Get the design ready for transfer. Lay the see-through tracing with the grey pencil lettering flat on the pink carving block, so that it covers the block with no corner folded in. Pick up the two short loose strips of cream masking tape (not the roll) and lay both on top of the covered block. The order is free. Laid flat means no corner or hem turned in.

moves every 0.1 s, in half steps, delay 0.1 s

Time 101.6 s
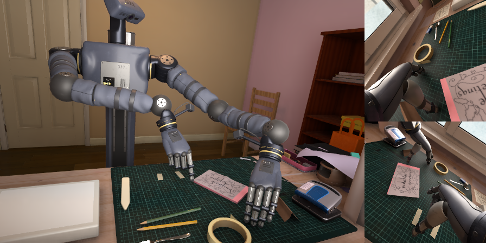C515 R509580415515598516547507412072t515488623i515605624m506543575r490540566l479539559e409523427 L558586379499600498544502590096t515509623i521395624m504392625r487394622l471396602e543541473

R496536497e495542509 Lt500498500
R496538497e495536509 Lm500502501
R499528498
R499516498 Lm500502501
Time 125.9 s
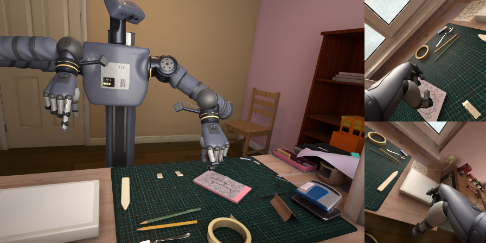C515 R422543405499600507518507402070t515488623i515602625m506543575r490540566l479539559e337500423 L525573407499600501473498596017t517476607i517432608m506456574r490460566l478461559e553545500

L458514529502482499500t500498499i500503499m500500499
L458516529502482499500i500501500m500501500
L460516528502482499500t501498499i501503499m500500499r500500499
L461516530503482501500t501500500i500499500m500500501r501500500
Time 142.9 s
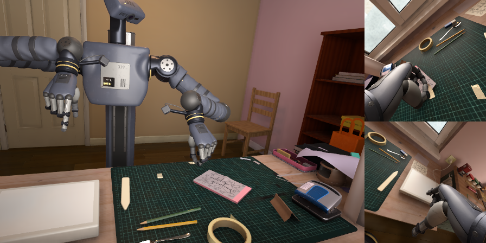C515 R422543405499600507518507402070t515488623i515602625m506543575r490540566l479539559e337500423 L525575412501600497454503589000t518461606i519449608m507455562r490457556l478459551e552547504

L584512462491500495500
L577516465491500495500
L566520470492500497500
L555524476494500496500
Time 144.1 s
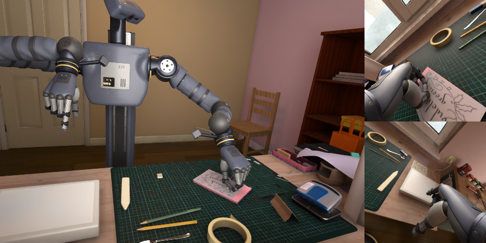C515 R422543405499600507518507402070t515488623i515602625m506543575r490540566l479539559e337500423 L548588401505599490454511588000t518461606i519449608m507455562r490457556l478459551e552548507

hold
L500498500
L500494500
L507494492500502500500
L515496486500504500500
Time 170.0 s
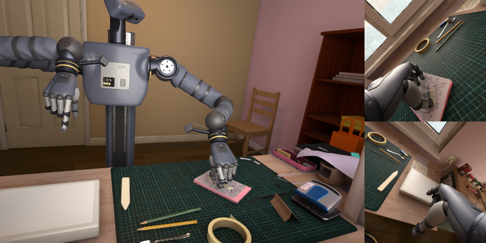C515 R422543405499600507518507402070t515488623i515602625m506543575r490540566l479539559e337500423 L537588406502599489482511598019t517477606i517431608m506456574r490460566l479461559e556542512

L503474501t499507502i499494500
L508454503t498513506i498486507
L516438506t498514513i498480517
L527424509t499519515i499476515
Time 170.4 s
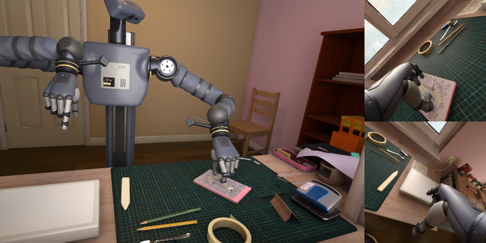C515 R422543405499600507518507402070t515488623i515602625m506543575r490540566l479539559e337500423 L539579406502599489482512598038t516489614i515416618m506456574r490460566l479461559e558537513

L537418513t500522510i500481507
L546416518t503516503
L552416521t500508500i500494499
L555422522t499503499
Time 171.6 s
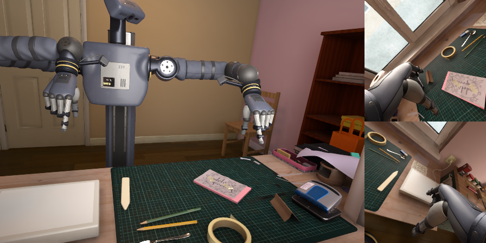C515 R422543405499600507518507402070t515488623i515602625m506543575r490540566l479539559e337500423 L561546415502599489482512598071t515512623i515396624m506456574r490460566l479461559e564500524

hold
hold
L498500501
hold
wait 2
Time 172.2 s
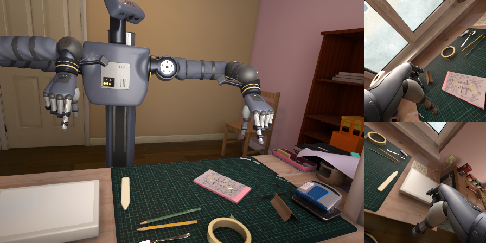C515 R422543405499600507518507402070t515488623i515602625m506543575r490540566l479539559e337500423 L561546415502599489482512598071t515512623i515396624m506456574r490460566l479461559e564500524

hold
hold
hold
hold
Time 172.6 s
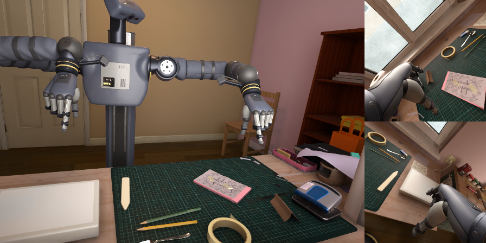C515 R422543405499600507518507402070t515488623i515602625m506543575r490540566l479539559e337500423 L561546415502599489482512598071t515512623i515396624m506456574r490460566l479461559e564500524

hold
hold
hold
hold
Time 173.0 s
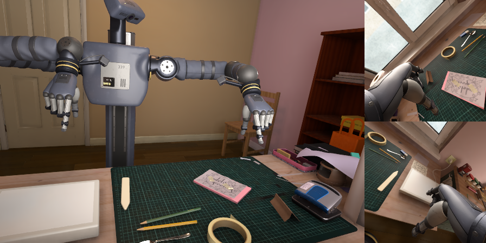C515 R422543405499600507518507402070t515488623i515602625m506543575r490540566l479539559e337500423 L561546415502599489482512598071t515512623i515396624m506456574r490460566l479461559e564500524

done
